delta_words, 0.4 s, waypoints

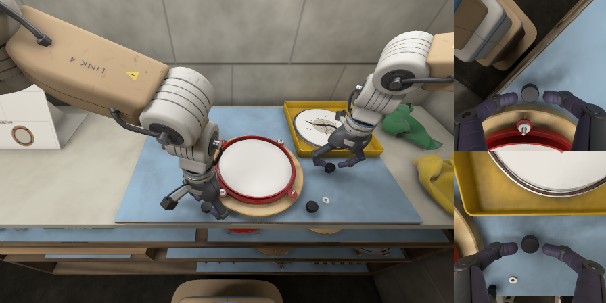R 297 449 334, 0 100 0, 100 0 -6, 34, tips 0 -26 130, 0 25 131. L -52 449 212, 0 100 0, -73 0 68, 35, tips 0 26 130, 0 -25 130. Base. Head 0 49. Camera 484, 0 75 66, 100 0 0

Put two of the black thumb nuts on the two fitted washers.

R right 1 down 13 tipaway 0 close 1t500500500i500500500 L down 12 tipaway 0 close 1t500500500i500500500 B500500500 E501500
